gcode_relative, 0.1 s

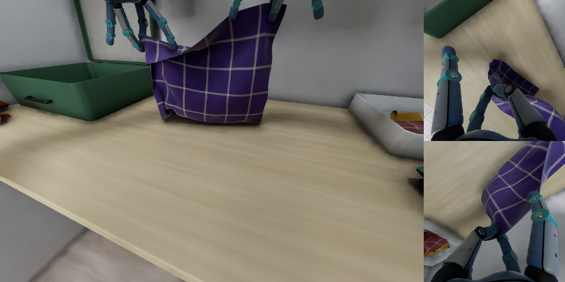R 545 -83 1052, 31 3 -95, 95 -1 31, 0, tips 0 2 122, 75 0 122, 0 8 127, -83 0 119. L 565 193 1003, 30 0 -95, 94 -14 30, 0, tips 0 -1 122, 83 0 119, 0 -8 124, -75 0 122. Base. Head 4 34. Camera 166 6 1014, 83 6 -56, 7 -100 0

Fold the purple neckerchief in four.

T1 G91 G1 X-7.7 Y0.0 Z-8.8 A0.0 B0.9 C0.0 S0.6
T2 G91 G1 X-6.4 Y-0.3 Z-8.1 A0.3 B0.8 C-0.2 S0.0
